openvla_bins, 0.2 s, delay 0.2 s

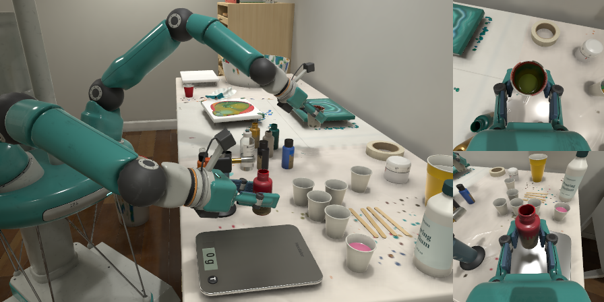R 69 80 650, 84 14 52, 44 37 -82, 34. L 271 -110 1064, 74 45 49, 33 39 -86, 47. Camera 473, -1 -91 -41

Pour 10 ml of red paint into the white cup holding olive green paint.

126 105 144 128 112 119 85 104 130 100 127 155 140 119
